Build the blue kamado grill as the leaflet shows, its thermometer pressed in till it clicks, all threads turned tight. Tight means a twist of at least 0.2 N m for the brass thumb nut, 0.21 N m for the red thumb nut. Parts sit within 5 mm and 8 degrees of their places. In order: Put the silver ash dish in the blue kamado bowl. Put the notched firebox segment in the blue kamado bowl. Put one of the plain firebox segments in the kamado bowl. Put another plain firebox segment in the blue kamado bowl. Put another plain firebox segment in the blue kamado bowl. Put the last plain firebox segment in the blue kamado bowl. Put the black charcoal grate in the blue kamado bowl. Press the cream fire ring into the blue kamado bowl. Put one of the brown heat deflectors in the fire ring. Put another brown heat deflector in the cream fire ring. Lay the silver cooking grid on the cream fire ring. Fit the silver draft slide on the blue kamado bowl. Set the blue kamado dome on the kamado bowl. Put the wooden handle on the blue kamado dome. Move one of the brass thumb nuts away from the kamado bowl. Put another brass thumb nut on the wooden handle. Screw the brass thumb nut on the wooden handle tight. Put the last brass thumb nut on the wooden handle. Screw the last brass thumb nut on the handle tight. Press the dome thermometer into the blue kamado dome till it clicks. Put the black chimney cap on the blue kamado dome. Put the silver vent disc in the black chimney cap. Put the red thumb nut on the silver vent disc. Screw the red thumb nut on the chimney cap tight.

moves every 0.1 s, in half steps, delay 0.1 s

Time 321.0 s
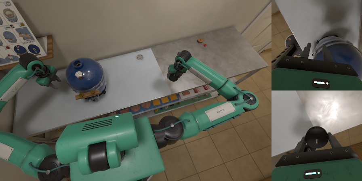C566 R564704371500600500600500506073e630653304 L377676342500600500520500598040e323641268

R420420467500492500500
R420420467500494500500
R420422467500494500500
R420420469500492502500e461476567
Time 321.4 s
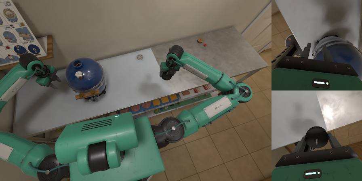C566 R547688365500600500599500511073e626651315 L377676342500600500520500598040e323641268

R420420469498492502500
R422420467500492500500
R422422467500492500500
R420424469500492500500
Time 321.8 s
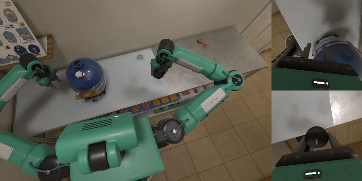C566 R531671359500600501598500517073e616645330 L377676342500600500520500598040e323641268

R418428473498492500500e429452569
R414436477500492502500e427434555
R412444483500492502500e425430547
R408454487500492500500e421426541
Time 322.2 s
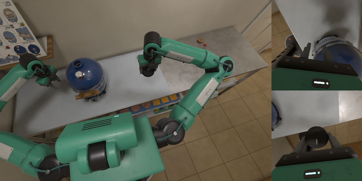C566 R512657354500600500597500523073e602634343 L377676342500600500520500598040e323641268

R404464493500492500500e415434539
R398474501500494502500e407452541
R396482507500492502500e401470543
R394490511500492500500e397478541
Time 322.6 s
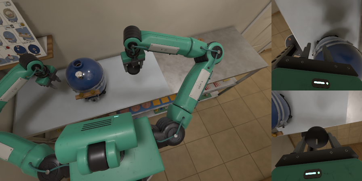C566 R491651353500600500596500528073e583620352 L377676342500600500520500598040e323641268

R390494513502492500500e392482535
R388496515502492502500e392486529
R390498515500492502500e392490523
R392498517500492502500e392492517
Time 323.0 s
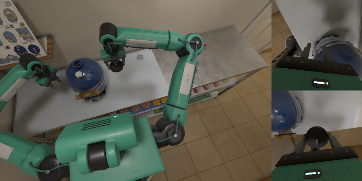C566 R467650357501600500594500534073e560615360 L377676342500600500520500598040e323641268

R390498517502492502500e392494511
R390498517502494502500e390496505
R390498517500494502500e390500499
R394498517500492502500
